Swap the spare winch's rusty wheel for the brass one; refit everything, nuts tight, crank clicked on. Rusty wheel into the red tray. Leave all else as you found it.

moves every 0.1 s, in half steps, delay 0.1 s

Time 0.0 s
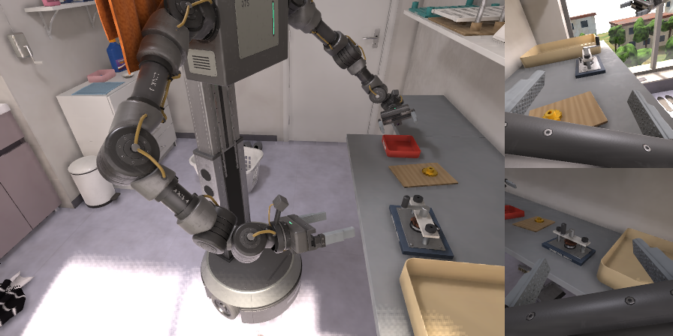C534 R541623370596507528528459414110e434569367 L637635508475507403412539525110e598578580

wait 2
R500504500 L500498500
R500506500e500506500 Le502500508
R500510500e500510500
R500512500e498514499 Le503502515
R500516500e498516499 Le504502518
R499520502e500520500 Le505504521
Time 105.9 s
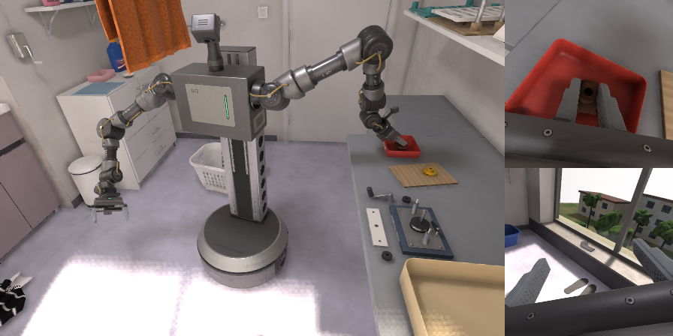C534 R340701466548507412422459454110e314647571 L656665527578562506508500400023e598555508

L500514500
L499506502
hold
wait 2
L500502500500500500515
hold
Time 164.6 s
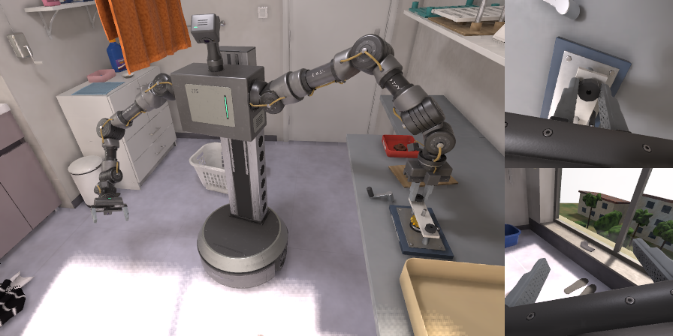C534 R339701466548507412422459454110e314647570 L619654421500600500598500481026e584554470

L498504499500628500500
L498504499500626500500
L498504499500628500500e471492473
L497504501500628500500
L499504502500628500500
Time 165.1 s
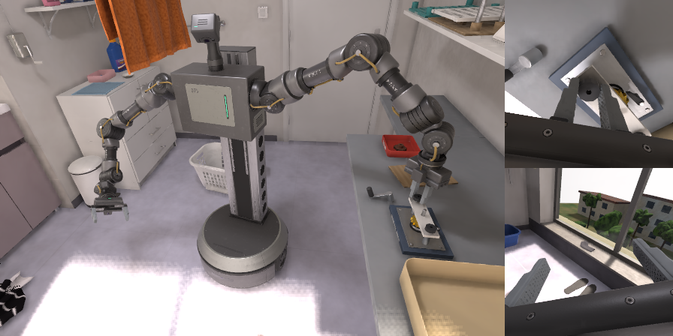C534 R339701466548507412422459454110e314647570 L619654421500600500534500406026e578551465

L497504501500628500500
L499504502500626500500
L497504501500626500500e475508466
L497504501502628501500
L497504501502628501500
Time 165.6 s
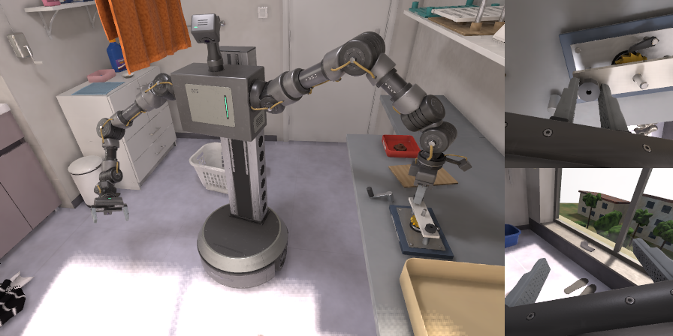C534 R339701466548507412422459454110e314647571 L619654421500600499437500423026e572551459

L497504501500628500500
L499504502500628500500
L499504502500626500500
L499504502500628500500
L499504502500626500500e481528467
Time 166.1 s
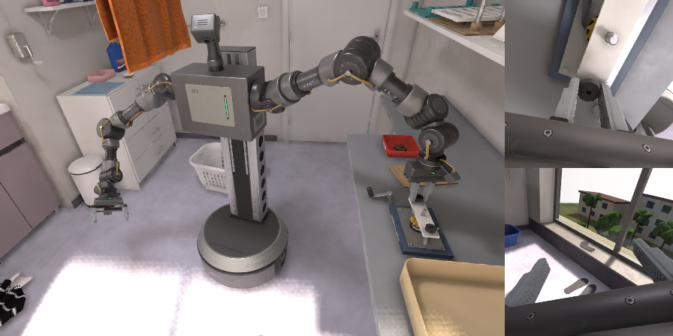C534 R339701466548507412422459454110e314647571 L619654421500600500401500515026e567554453

L499504502501628498500
L500504500501626498500
L500504500501628498500
L500504500500626500500
L500504500500626500500
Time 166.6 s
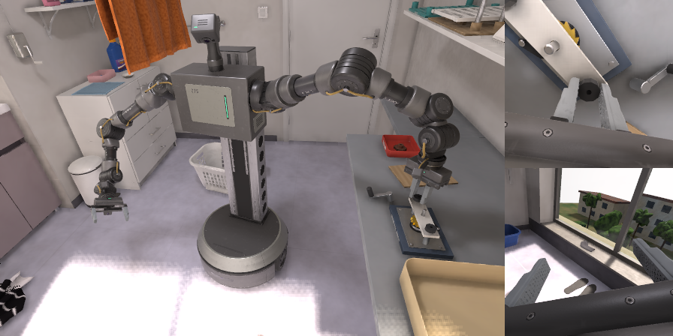C534 R339701466548507412422459454110e314647571 L619654421500600500462500593026e564560446

L500504500500620500500e494520485
L500504500500582500500
L500504500500540500500
hold
hold
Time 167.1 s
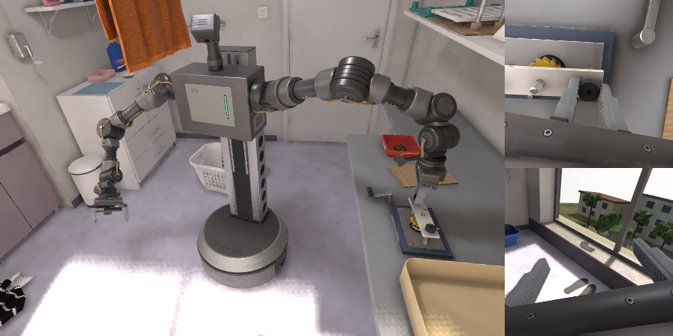C534 R339701466548507412422459454110e314647570 L619654421500600500537500593026e563564444

hold
L500504500500498500510
L500504500500498500509
hold
hold
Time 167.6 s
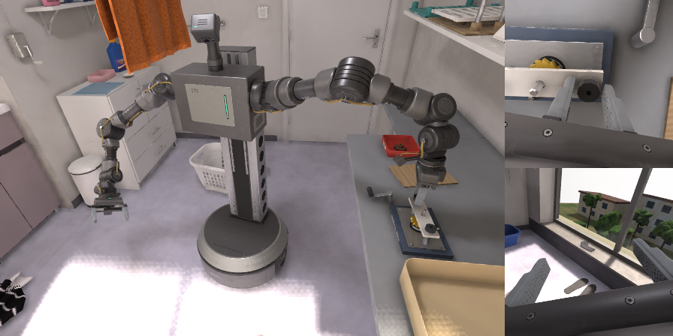C534 R339701466548507412422459454110e314647570 L619655421500600500538500593036e563564444

L500498500500474500500
L500498500500430500500
L500498500500392500500
L500498500500374500500
L500498500500372500500
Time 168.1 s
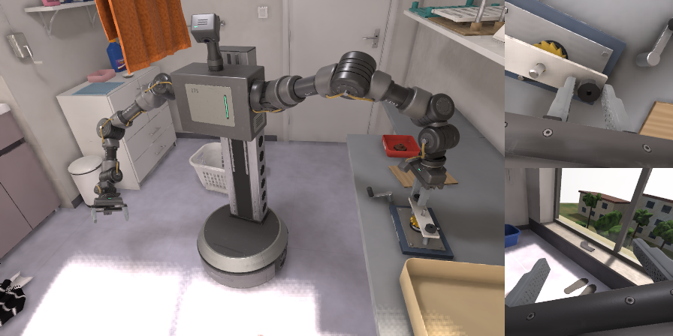C534 R339701466548507412422459454110e314647570 L619655421500600500492500600035e564561445

L500498500500370500500
L499500502500372500500
L500500500500370500500e511482522
L500500500500370500500
L500500500501372498500
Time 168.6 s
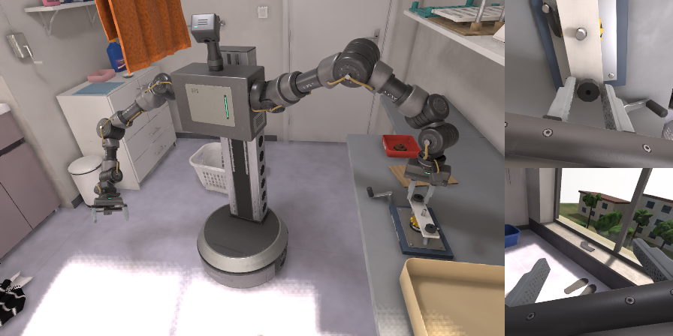C534 R339701466548507412422459454110e314647570 L619655422500600500409500542035e567554452

L500498500500372500500
L500498500500372500500
L500498500500372500500
L500500500502372501500
L500500500502372501500
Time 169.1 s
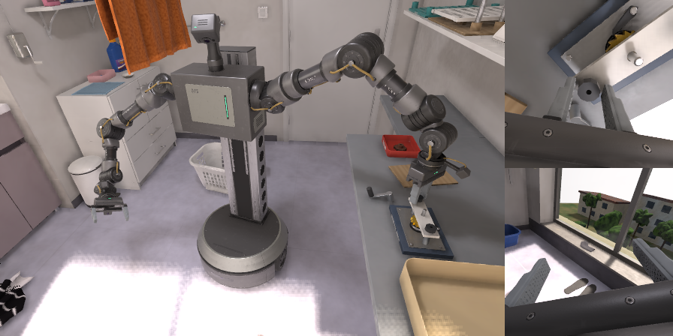C534 R339701466548507412422459454110e314647571 L619654421500600500418500442035e571551458

L500500500500372500500
L500500500501372498500e520500522
L500498500501372498500
L500498500500370500500
L500500500500370500500
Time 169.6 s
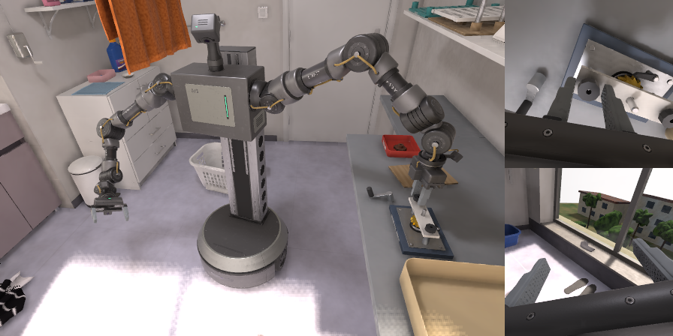C534 R339701466548507412422459454110e314647570 L619654421500600500509500400035e577551465

L502500501500372500500e522510519
L502500501500374500500
L500500500500372500500
L498498499500370500500
L500500500502396501500
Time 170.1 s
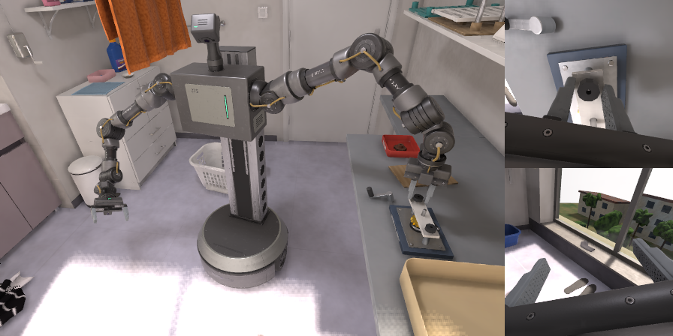C534 R339701466548507412422459454110e314647570 L619654421500600500591500458035e583553470

L500500500502440501500
hold
hold
hold
L502500501500502500465
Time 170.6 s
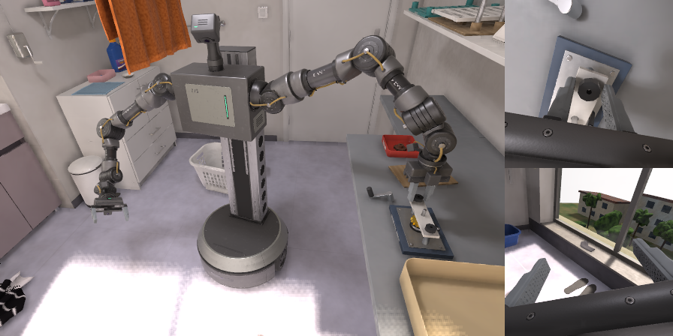C534 R339701466548507412422459454110e314647570 L619654421499600500600501494035e586556472

hold
L500500500
hold
L500500500498508499500
L500500500498546499500
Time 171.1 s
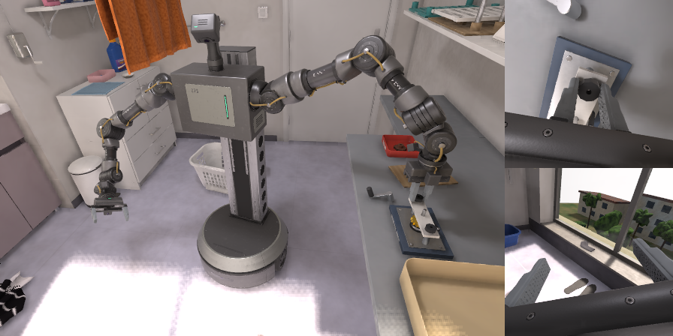C534 R339701466548507412422459454110e314647570 L619654421499600500600501493027e586556472

L500500500500590500500
L500500500501620498500e471478478
L500500500500628500500
L500500500500628500500
L500500500498628499500
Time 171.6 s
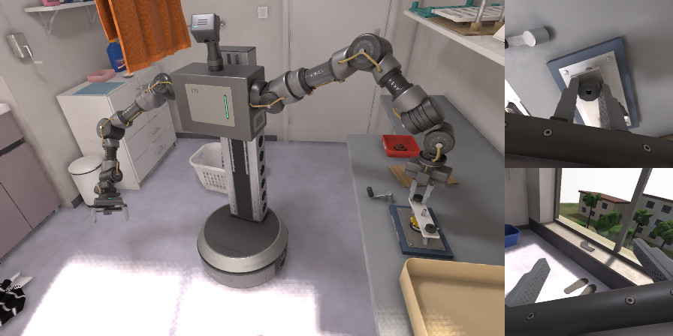C534 R339701466548507412422459454110e314647570 L619654421499600500566501425027e582553469

L500500500498630499500e470488475
L500500500498630499500
L500500500500628500500
L500500500500626500500
L500500500500628500500
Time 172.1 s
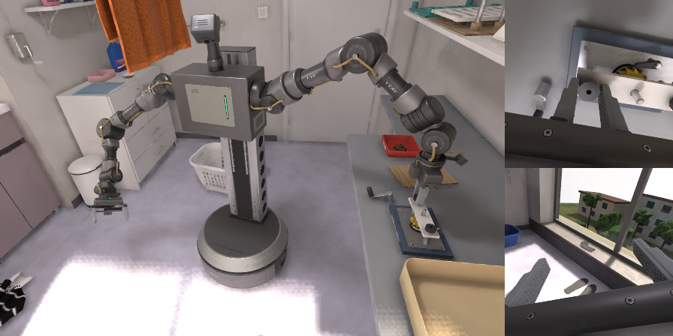C534 R339701466548507412422459454110e314647571 L619654421500600501468500405027e575551463

L500500500500630500500
L500500500499628502500
L500500500499630502500e478510470
L500500500500628500500
L500500500500630500500
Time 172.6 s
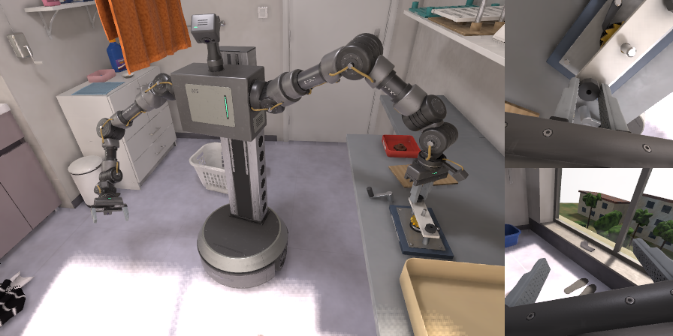C534 R339701466548507412422459454110e314647571 L619654421500600500402500481026e570551457

L500500500500628500500
L500500500500628500500
L500500500500628500500
L500500500500628500500e487528473
L500500500500628500500
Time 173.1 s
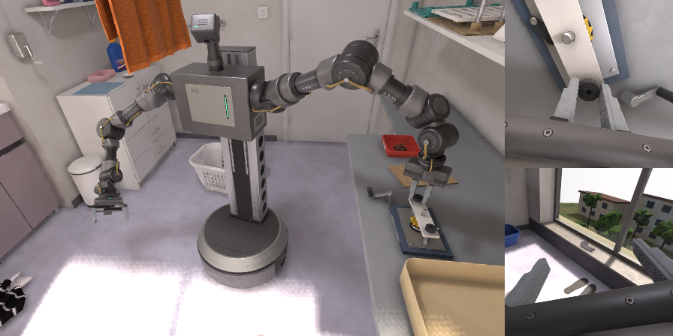C534 R339701466548507412422459454110e314647570 L619654421500600500435500576026e566555450

L500500500500628500500
L500500500500628500500
L500500500502622501500
L500500500502582501500
L500500500500538500500
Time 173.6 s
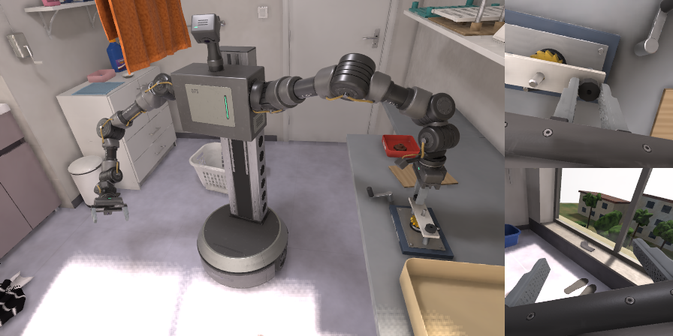C534 R340701466548507412422459454110e314647571 L619654421500600500530500596026e563562445

hold
hold
hold
L500500500500500500510
L500500500500500500509
hold
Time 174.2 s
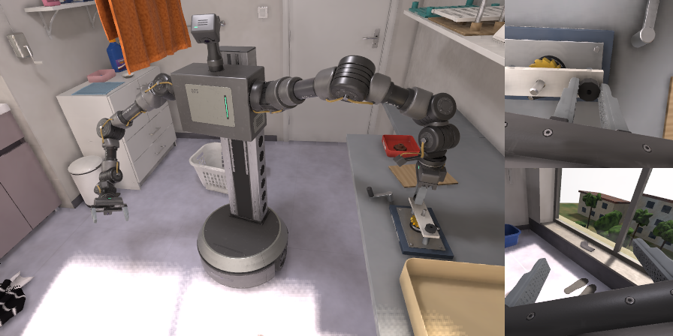C534 R339701466548507412422459454110e314647571 L619654421500600500538500593033e563563444

hold
L500498500500474500500
L500498500500430500500e502488508
L500500500500392500500
L501500503500374500500
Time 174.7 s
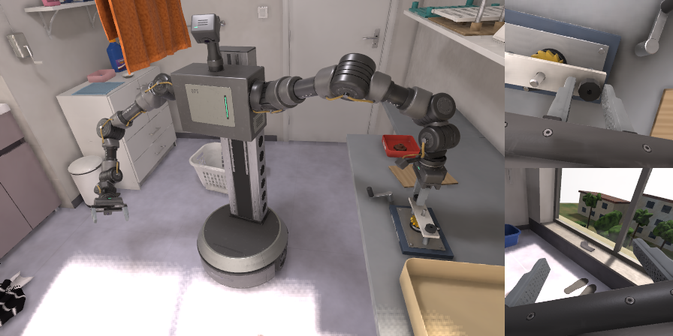C534 R339701466548507412422459454110e314647571 L619654421500600500512500599035e563562445

L500500500500372500500
L499498502500370500500
L500500500500372500500
L500500500500370500500
L500500500500372500500
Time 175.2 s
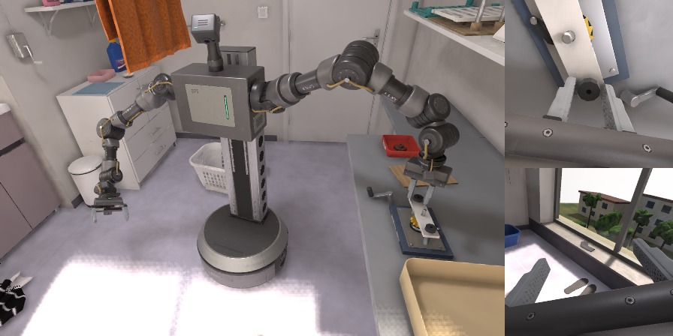C534 R339701466548507412422459454110e314647571 L619654421500600500420500560035e566555451

L500498500500372500500e513482523
L499500502500372500500
L500500500500372500500
L500500500502370501500
L502500501502372501500
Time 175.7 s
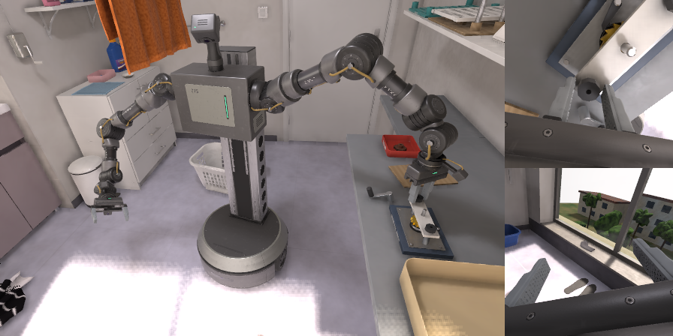C534 R339701466548507412422459454110e314647570 L619654421500600499408500460035e570551457

L500500500501372498500
L500500500501372498500
L498498499500372500500e520500522
L500498500500372500500
L500500500500372500500
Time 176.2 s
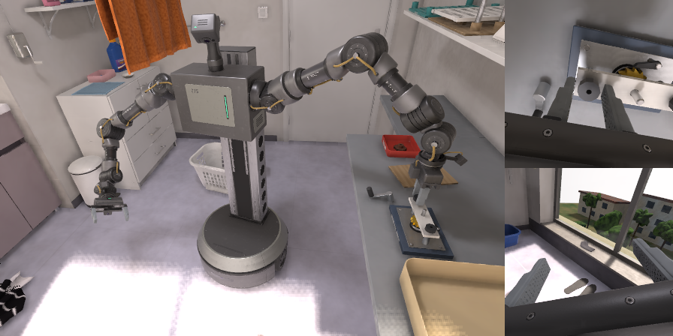C534 R339701466548507412422459454110e314647570 L619654421500600500488500401035e576550464

L500500500500372500500
L500500500500372500500
L500500500502372501500
L500500500502370501500e523516517
L500500500500370500500
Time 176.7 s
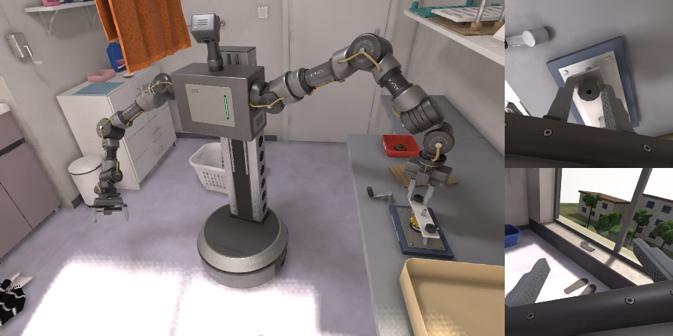C534 R339701466548507412422459454110e314647570 L619654421500600500580500440035e582553469

L500500500501396498500
L499500502500442500500
hold
L500500500
hold
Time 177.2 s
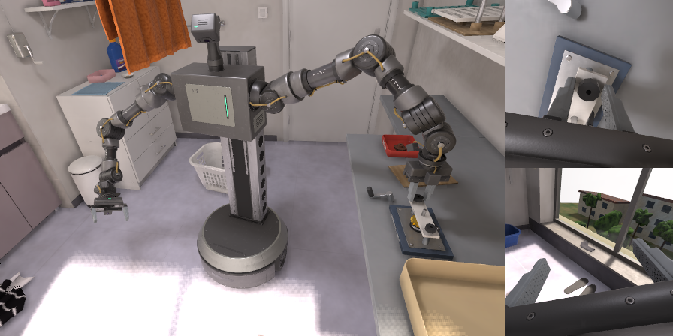C534 R339701466548507412422459454110e314647570 L619654421500600500600500493035e586556472

L500500500500502500465
hold
hold
hold
L500500500500506500500
L500500500500546500500
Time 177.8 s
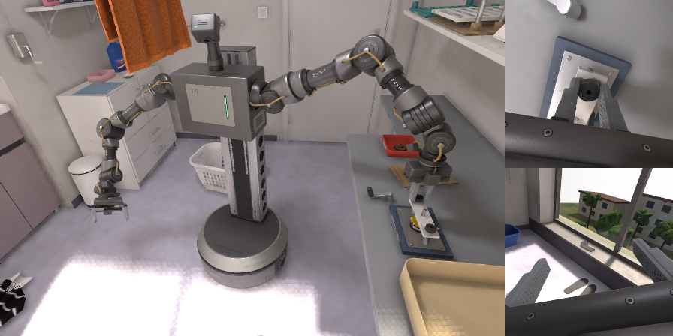C534 R339701466548507412422459454110e314647570 L619654421500600500600500493025e586556472

L500500500500590500500
L500500500500622500500
L500500500500628500500e469480477
L500500500500630500500
L500500500500628500500
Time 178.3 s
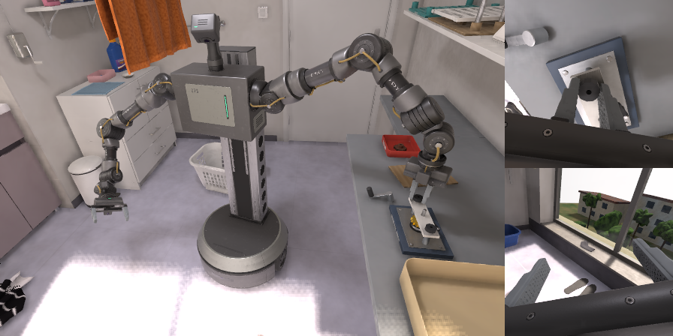C534 R339701466548507412422459454110e314647570 L619654421500600500565500424025e582553469

L500500500500628500500
L500500500500628500500
L500500500500628500500
L500500500500628500500
L500500500500628500500e470500468
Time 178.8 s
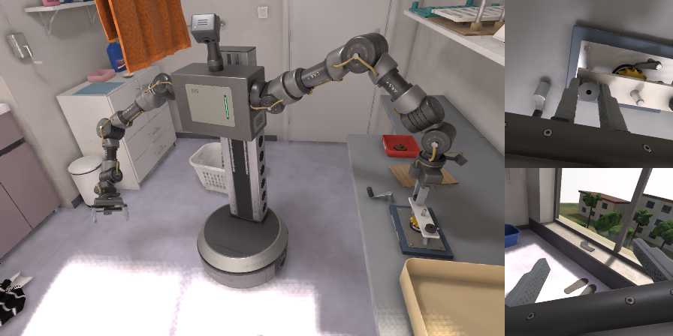C534 R339701466548507412422459454110e314647570 L619655421499600500468500405025e576551464

L500500500500630500500
L500500500498628499500
L500500500498628499500
L500500500500628500500
L500500500500630500500
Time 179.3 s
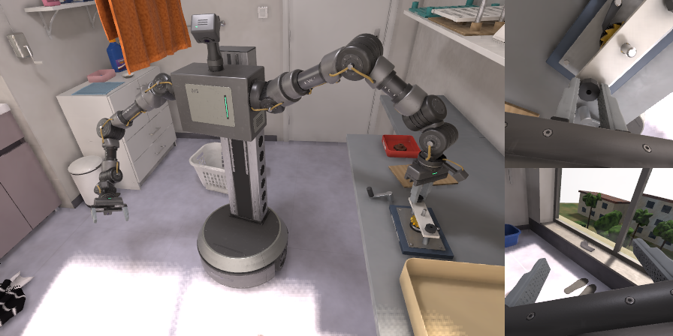C534 R339701466548507412422459454110e314647570 L619655421500600500402500480025e570552457

L500500500500630500500
L500500500500628500500
L500500500500628500500e482526470
L500500500500628500500
L502500501500628500500
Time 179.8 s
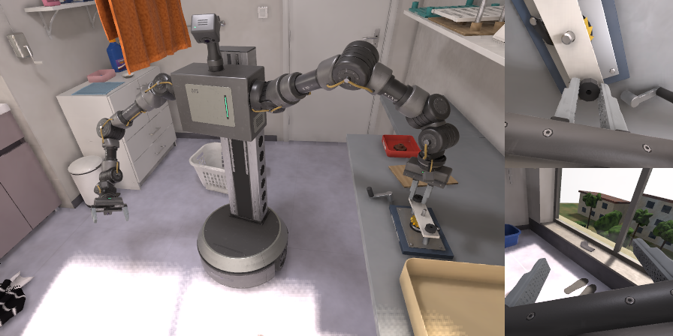C534 R340701466548507412422459454110e314647570 L619655421500600500435500576025e566556450

L502500501500628500500
L502500501500628500500
L500500500500620500500
L500500500500582500500
L500500500500538500500
